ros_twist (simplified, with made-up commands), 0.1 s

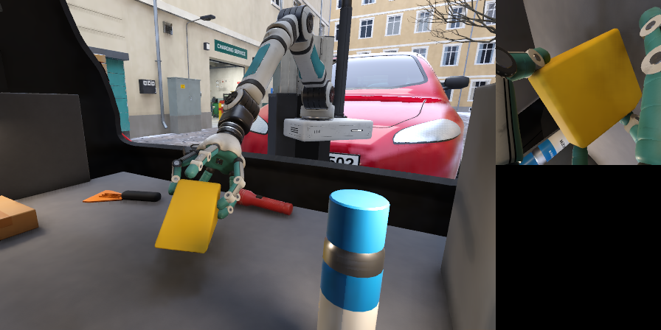R 635 -549 97, 61 -44 -66, 27 90 -35, 81, tips 0 -58 146, 92 -30 144, 28 41 147, -20 33 147, -91 -30 145. Camera 1117 -592 277, -94 25 -23, 26 97 0

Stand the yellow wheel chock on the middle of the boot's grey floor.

twist: {linear: {x: -0.107, y: -0.102, z: -0.008}, angular: {x: 0.04, y: 0.22, z: -0.82}}
gripper: {position: 0.067}
thumb: {thumb_x: 0.000, thumb_y: 0.000, thumb_z: 0.000}
index: {index_x: -0.028, index_y: 0.013, index_z: 0.008}
middle: {middle_x: 0.000, middle_y: 0.000, middle_z: 0.000}
ring: {ring_x: 0.000, ring_y: 0.000, ring_z: 0.000}
little: {little_x: 0.000, little_y: 0.000, little_z: 0.000}
